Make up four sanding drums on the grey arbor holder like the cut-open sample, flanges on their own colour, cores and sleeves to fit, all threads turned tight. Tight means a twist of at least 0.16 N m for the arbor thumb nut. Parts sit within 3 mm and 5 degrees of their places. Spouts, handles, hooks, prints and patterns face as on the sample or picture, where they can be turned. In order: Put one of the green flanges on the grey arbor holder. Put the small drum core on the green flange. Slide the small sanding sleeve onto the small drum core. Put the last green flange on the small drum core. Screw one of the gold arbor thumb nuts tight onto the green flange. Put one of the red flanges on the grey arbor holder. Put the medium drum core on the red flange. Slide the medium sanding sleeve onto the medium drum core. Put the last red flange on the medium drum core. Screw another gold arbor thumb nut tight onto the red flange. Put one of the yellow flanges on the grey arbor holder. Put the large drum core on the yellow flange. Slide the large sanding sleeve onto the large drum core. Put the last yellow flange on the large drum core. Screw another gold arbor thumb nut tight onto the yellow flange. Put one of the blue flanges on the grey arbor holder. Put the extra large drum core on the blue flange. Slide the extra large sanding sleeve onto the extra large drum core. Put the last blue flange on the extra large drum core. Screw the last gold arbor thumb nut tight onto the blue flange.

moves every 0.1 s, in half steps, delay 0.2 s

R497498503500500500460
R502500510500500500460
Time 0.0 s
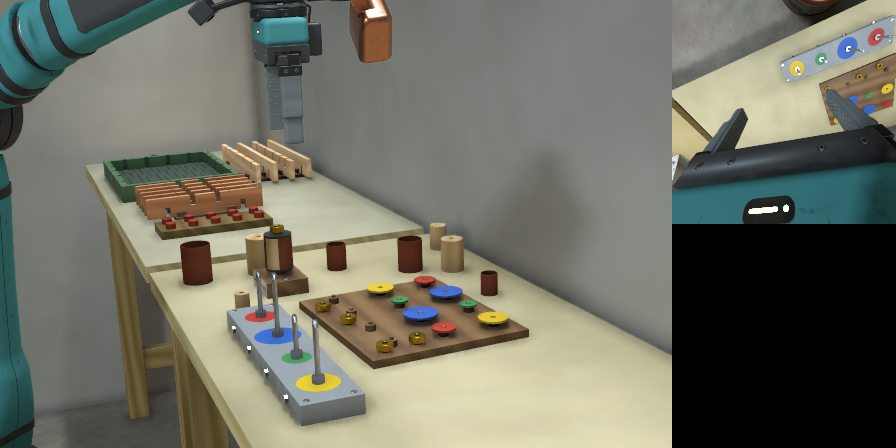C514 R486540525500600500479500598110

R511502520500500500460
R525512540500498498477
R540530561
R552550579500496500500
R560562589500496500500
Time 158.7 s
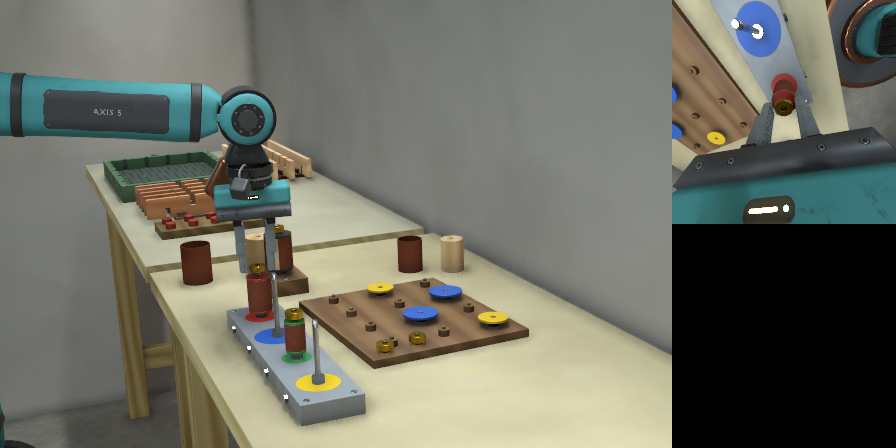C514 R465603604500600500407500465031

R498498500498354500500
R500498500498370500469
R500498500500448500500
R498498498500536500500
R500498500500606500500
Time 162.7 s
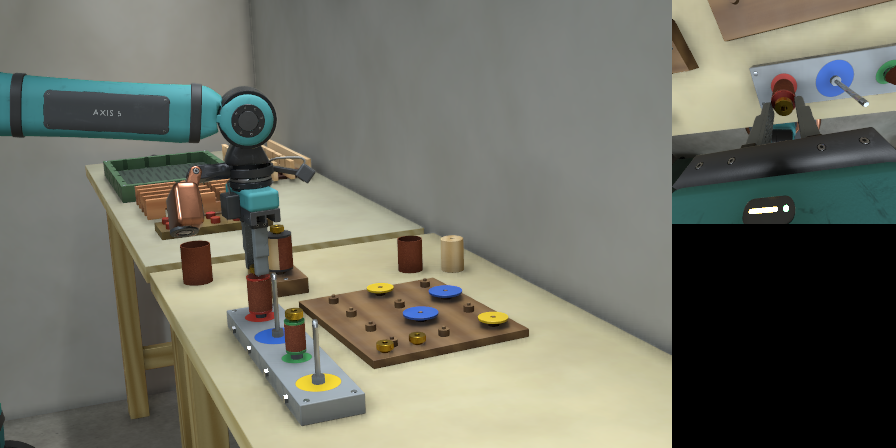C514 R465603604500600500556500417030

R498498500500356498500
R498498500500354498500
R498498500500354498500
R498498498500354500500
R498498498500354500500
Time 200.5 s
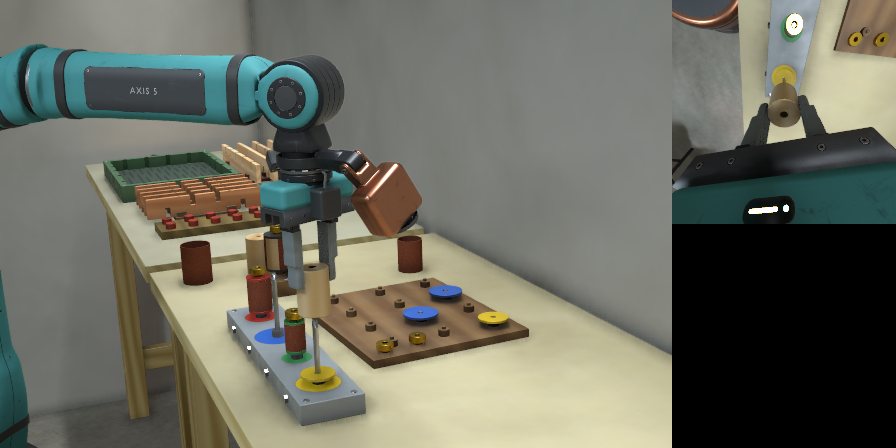C514 R490588537500600500574500567039

hold
hold
R497496505
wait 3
R497498503
hold
hold
R498504502
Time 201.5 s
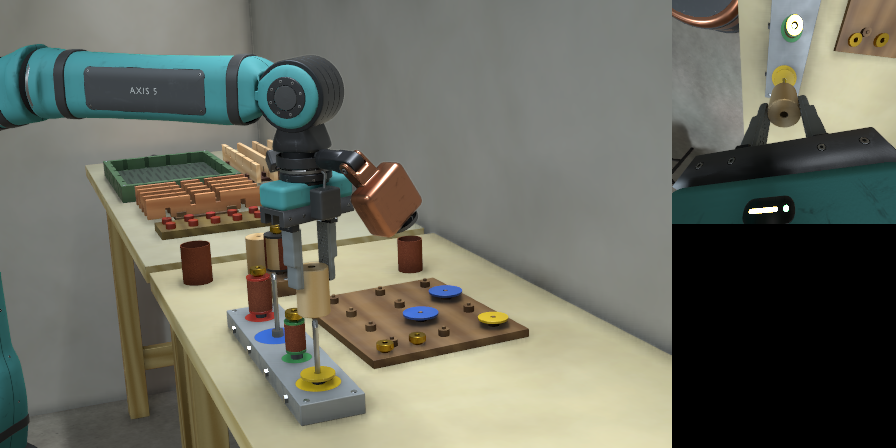C514 R490588537500600500574500567039

R498510502
R498516502
R497522503
R497538503
R496558501
R498574500
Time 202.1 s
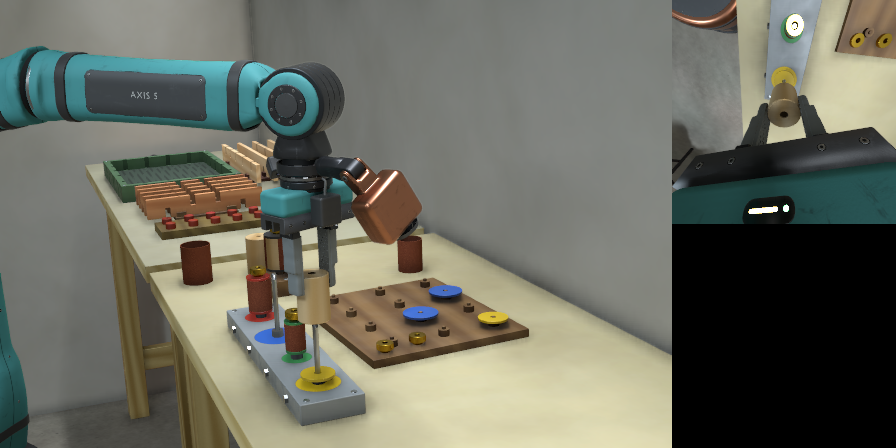C514 R490592538500600500574500567039

R498578502
R498566502
R497546503
R496524501
R498510500500500498500
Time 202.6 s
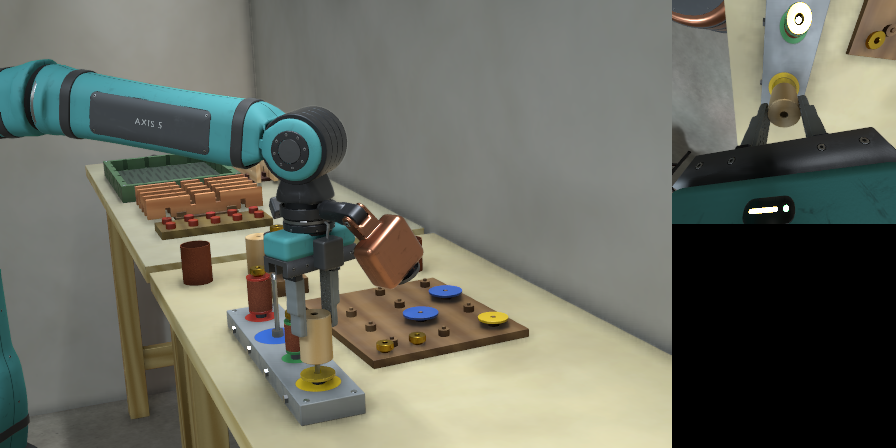C514 R490606538500600500574500567039

hold
hold
hold
R498498502500500500515
hold
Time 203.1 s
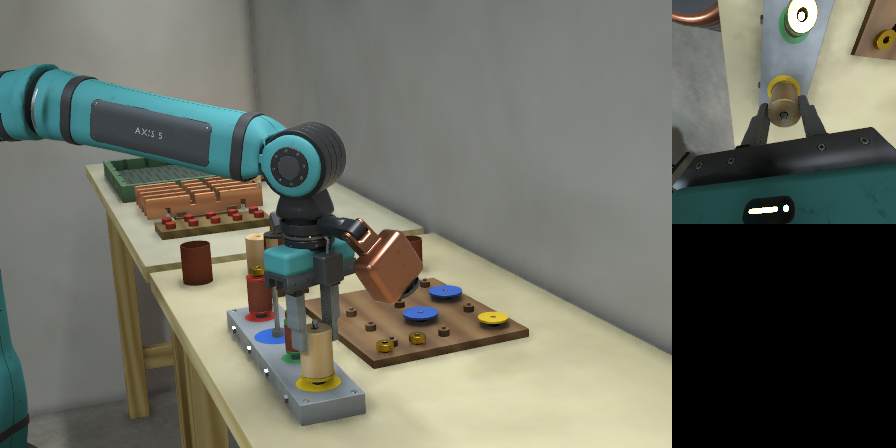C514 R490609538500600500574500567039

hold
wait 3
R496480501
R496462501
R499438504
R501428514500498500503
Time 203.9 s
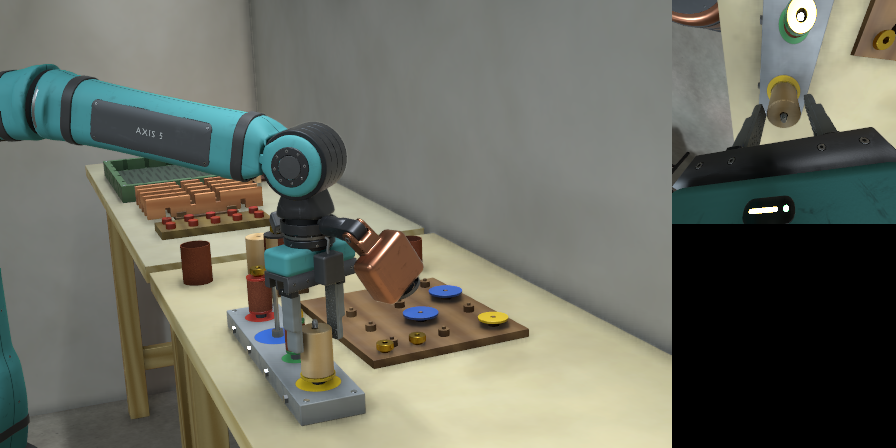C514 R490607538500600500574500567054

R509438543
R518458576
R525478607500498500500
R531488624
R531494634
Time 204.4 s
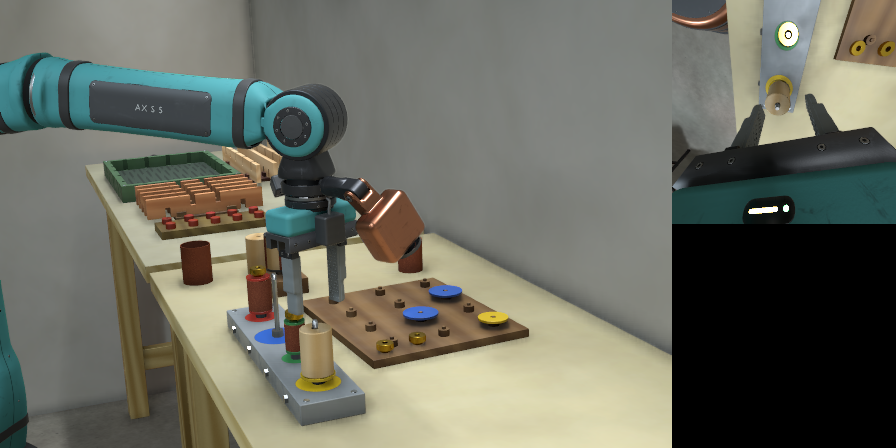C514 R492596545500600500574500568057

R534498636
R534502638502498500500
R534504636
R534504636
R534504636500498500500
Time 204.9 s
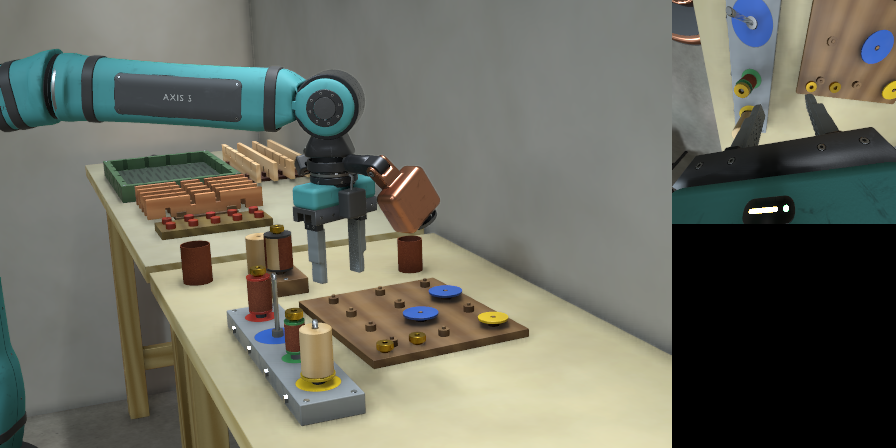C514 R499596572500600500573500569057

R534504638
R534506638
R534506638502498500500
R536508636
R536508636
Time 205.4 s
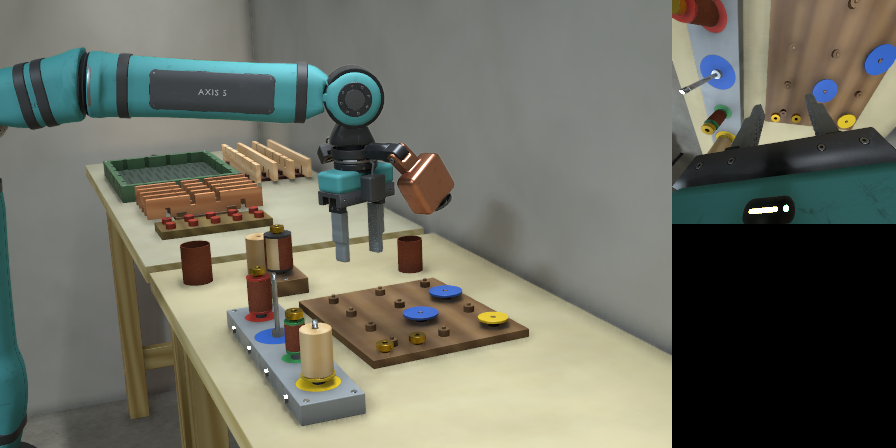C514 R506597600500600499572501569057

R536508636502498500500
R534508636
R534510636
R534510636
R536512636502498500500
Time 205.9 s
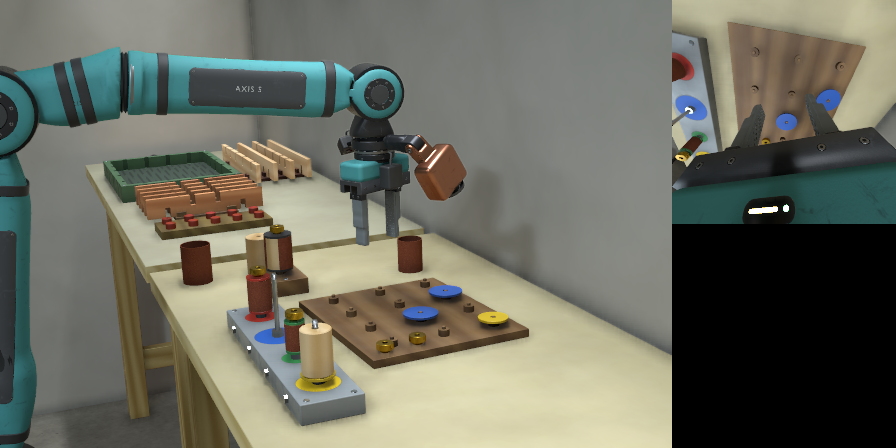C514 R513599629500600499571501571057

R536514636
R535514634
R535518634
R532522630502498500500
R530526620
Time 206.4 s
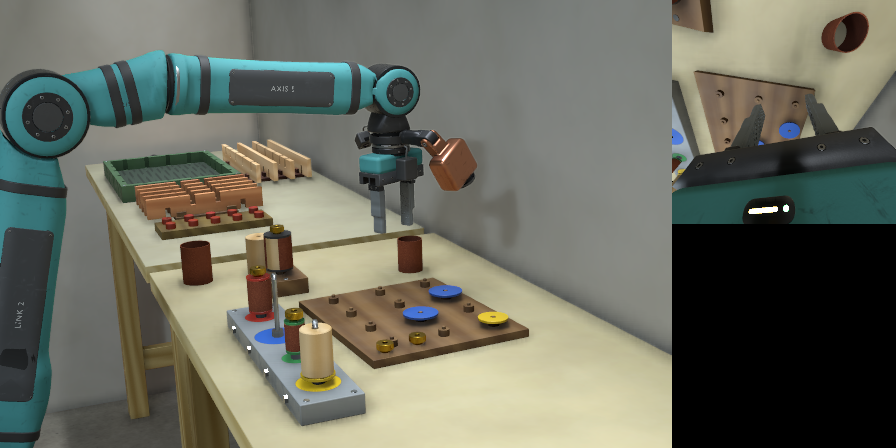C514 R521602657500600499570501571057

R525528605
R518530576
R513528548
R505518523
hold
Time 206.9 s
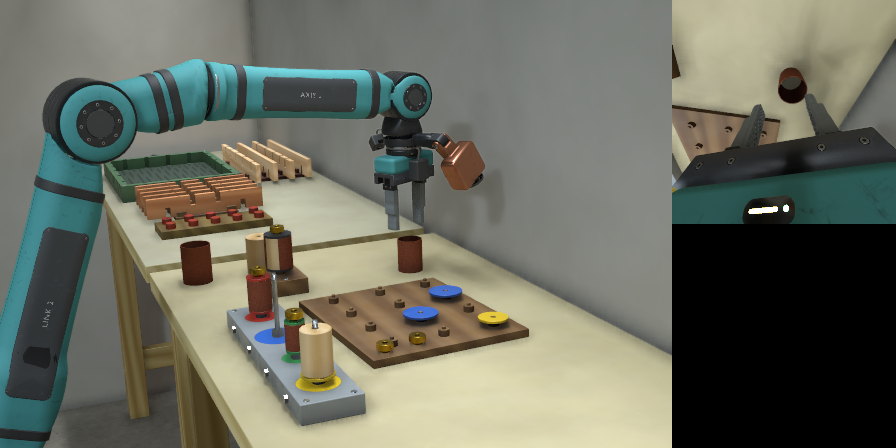C514 R527608679500600500570500572057

hold
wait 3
R499498496
R501496494
hold
R499496494
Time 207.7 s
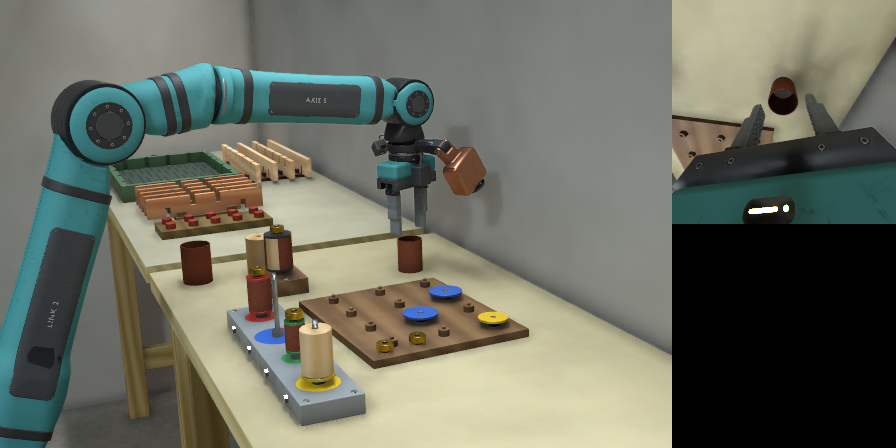C514 R527610681500600500570500572057

hold
hold
hold
R499506496
R499518496
R497536497
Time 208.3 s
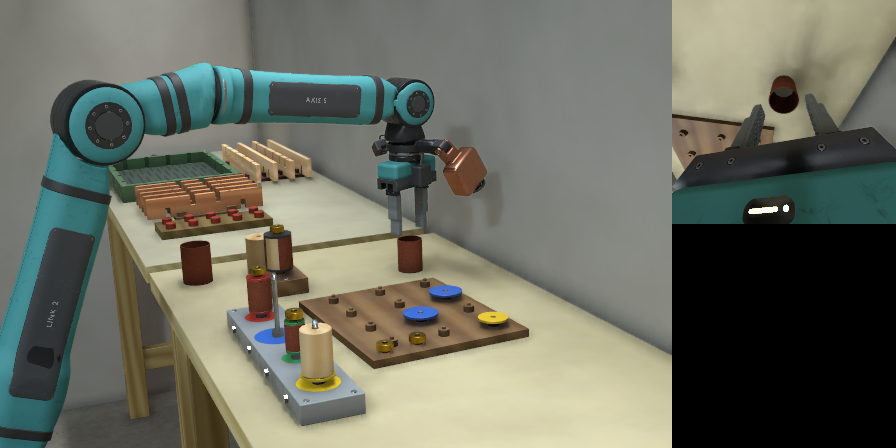C514 R527610681500600500570500572057

R498546498
R498544498
R500532498
R500516498
hold
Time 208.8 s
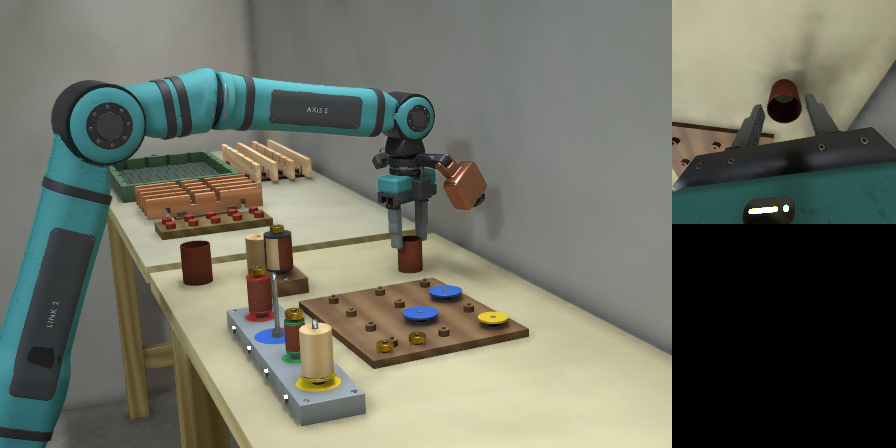C514 R527618680500600500570500572057

hold
R498498498500498500484
hold
hold
hold
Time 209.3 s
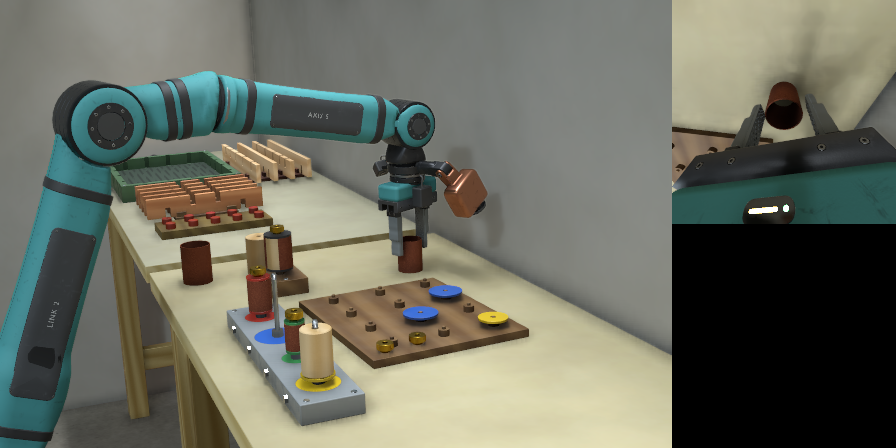C514 R527619680500600500569500572045

hold
hold
R498482492500498500500
R495466485500494500500
R488450455500490500500
R478444425500484500500
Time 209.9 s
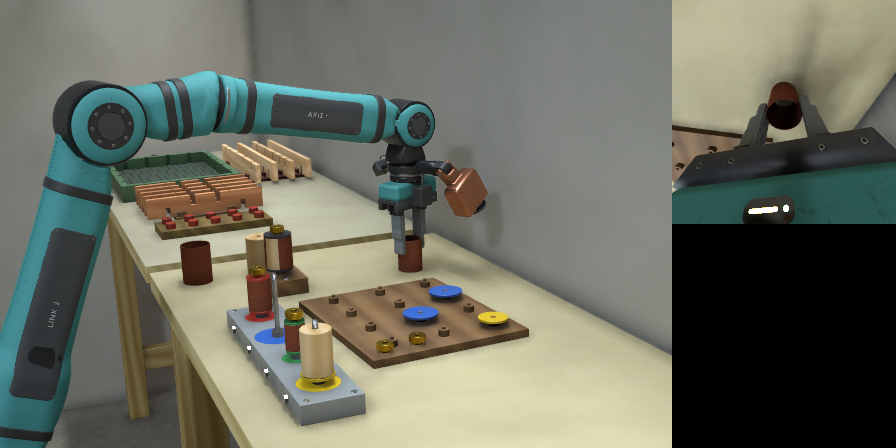C514 R527618680500600500568500573042

R471448396500482500500
R467452378500480500500
R466458370500480500500
R463462367500478498500
R463464367500478498500
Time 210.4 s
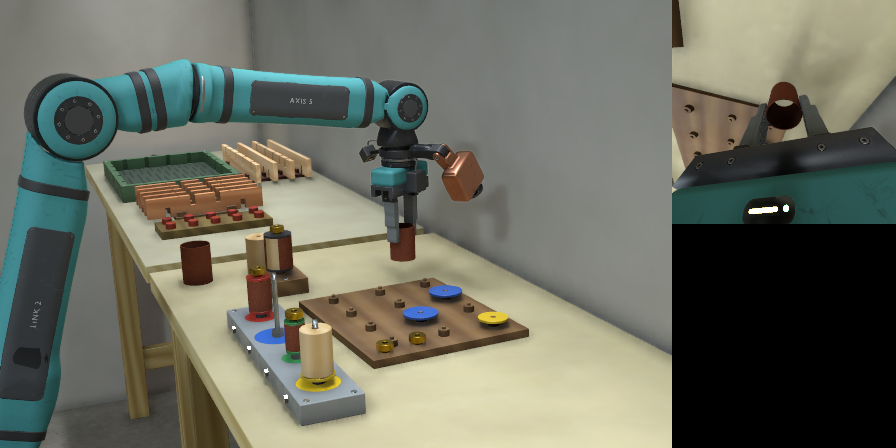C514 R522608660500600500558500581042

R463468367500478500500
R463470365498478500500
R463472365498478500500
R463470365498480500500
R463472365500480500500
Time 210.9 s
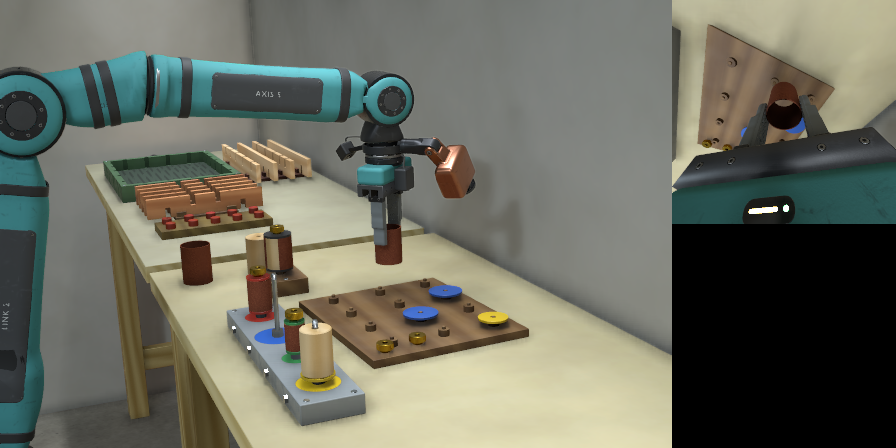C514 R515602633500600500545500589042

R463474367500480500500
R463474367500478500500
R463476367498478500500
R463474365498478498500
R463476365498478498500
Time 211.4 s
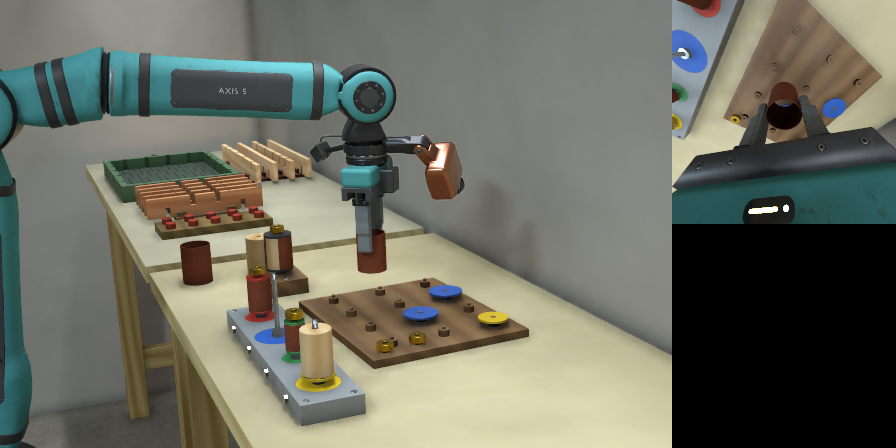C514 R508597605500600501531499595042

R461476365498478500500
R463476367498478500500
R463476367498480500500
R463478367498480500500
R463480365498480500500
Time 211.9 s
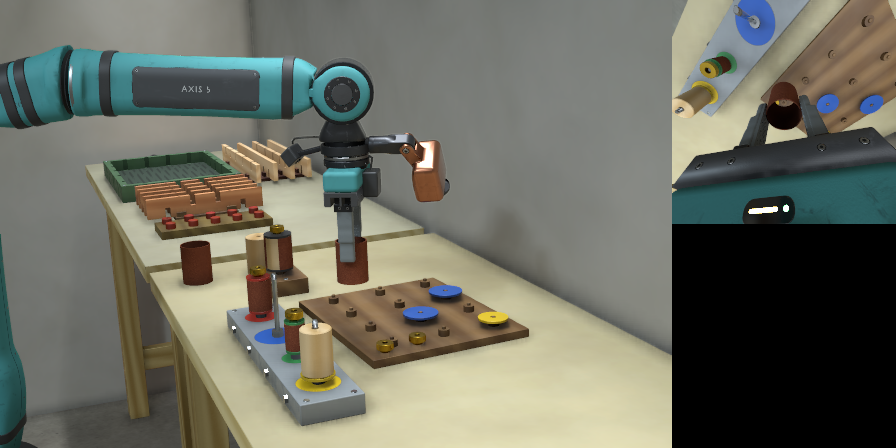C514 R500592577500600500515500599042

R463482365498478500500
R461482367498478500500
R465486377500480500500
R468490390500482500500
R477498415498486500500
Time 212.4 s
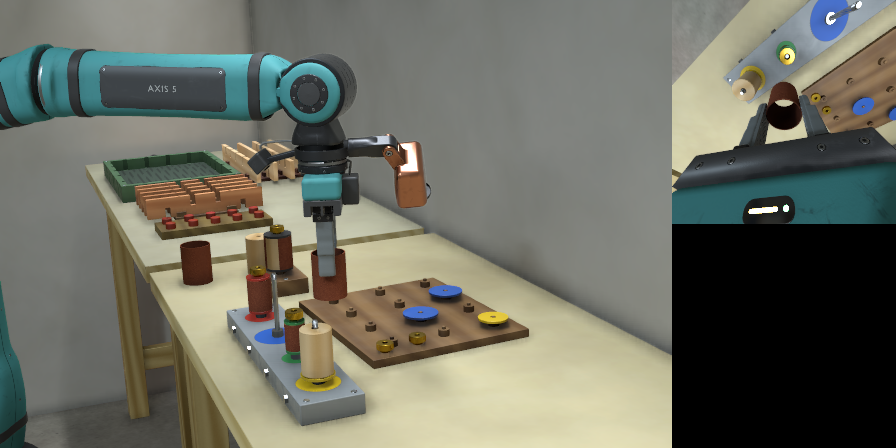C514 R493589550500600500500500600042

R483504440498490500500
R489506468498494500500
hold
hold
hold
